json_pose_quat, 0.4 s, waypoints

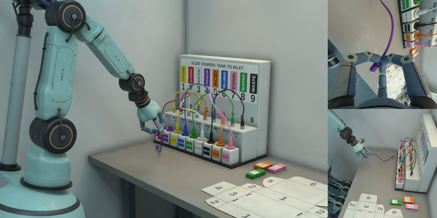R 418 3 178, 53 0 -85, 57 -74 35, 1, tips 0 -13 132, 1 2 133, -9 6 132. Base. Camera -595 -1218 610, 63 75 -21, 76 -65 0
{"arm": {"position": [0.418, 0.003, 0.178], "rotation": [0.098, 0.897, 0.345, 0.259], "gripper": 0.001, "thumb": [0.000, -0.013, 0.132], "index": [0.001, 0.002, 0.133], "middle": [-0.009, 0.006, 0.132]}, "base": [0.000, 0.000, 0.000]}

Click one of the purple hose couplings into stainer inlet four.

{"arm": {"position": [0.510, 0.048, 0.210], "rotation": [0.074, 0.861, 0.253, 0.434], "gripper": 0.004, "thumb": [0.000, 0.001, 0.122], "index": [-0.017, -0.010, 0.113], "middle": [0.009, -0.005, 0.116]}}
